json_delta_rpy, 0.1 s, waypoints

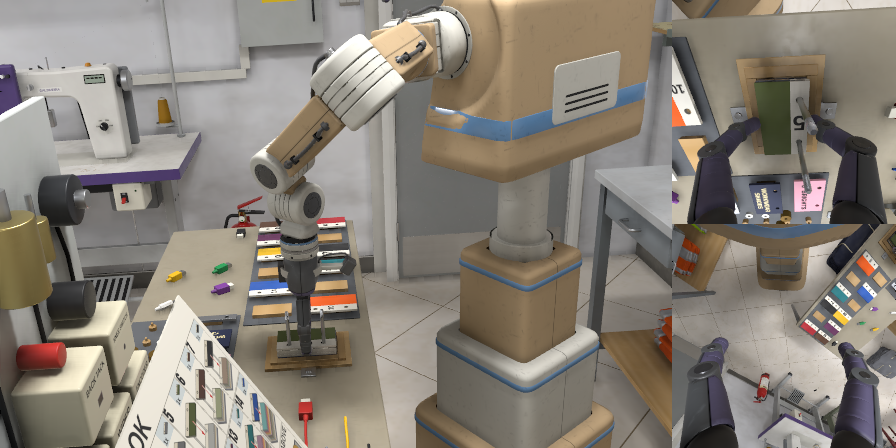R 283 30 527, 0 0 -100, 0 100 0, 126, tips 0 -74 146, 0 74 147. L 16 533 34, 0 1 -100, -81 58 1, 54, tips 0 35 146, 0 -35 146. Base. Camera -804 1058 623, 75 -55 -38, -61 -79 -6

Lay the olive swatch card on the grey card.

{"right": {"position": {"x": 0.0, "y": 0.1, "z": 0.2}, "rotation": {"roll": 0.1, "pitch": -0.1, "yaw": 0.0}}, "left": {"position": {"x": -0.6, "y": -0.6, "z": 2.4}, "rotation": {"roll": -0.5, "pitch": 0.0, "yaw": 0.4}, "grip": 0.47, "thumb": {"thumb_x": 0.0, "thumb_y": 2.7, "thumb_z": -0.1}, "index": {"index_x": 0.0, "index_y": -3.2, "index_z": 0.0}}}
